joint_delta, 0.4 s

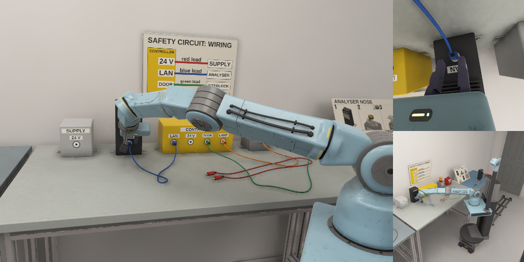R joints -9 77 -50 39 12 52 26, 854 -143 891, 43 -46 -78, 74 67 1, 26. Torso joints 509. Base. Camera 162 744 1230, 41 -88 -25, -90 -43 6

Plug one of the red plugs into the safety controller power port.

R493357649738549311295500 B500500500
